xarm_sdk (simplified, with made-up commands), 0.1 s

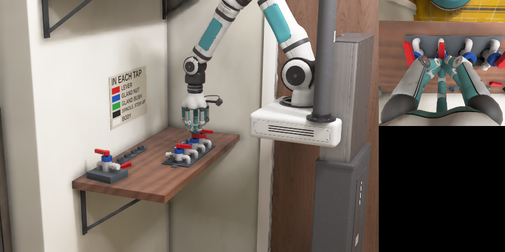R 483 -32 92, 0 0 -100, 74 67 0, 5, tips 0 -11 145, 10 -3 145, 6 8 146, -6 8 146, -10 -3 145. Base. Camera -486 1873 666, 45 -86 -25, -89 -46 0
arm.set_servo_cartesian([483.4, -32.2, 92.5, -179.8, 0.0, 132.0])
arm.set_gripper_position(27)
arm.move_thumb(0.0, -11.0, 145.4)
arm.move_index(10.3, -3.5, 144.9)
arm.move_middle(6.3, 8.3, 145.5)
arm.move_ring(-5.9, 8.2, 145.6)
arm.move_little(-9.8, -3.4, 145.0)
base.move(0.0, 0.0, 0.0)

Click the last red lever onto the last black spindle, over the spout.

arm.set_servo_cartesian([483.8, -31.8, 95.4, -179.8, 0.0, 132.0])
arm.set_gripper_position(47)
arm.move_thumb(0.0, -13.0, 146.4)
arm.move_index(12.3, -3.5, 146.9)
arm.move_middle(7.3, 10.3, 146.5)
arm.move_ring(-6.9, 10.2, 146.5)
arm.move_little(-11.7, -3.4, 147.0)
base.move(-0.1, 0.0, 0.0)
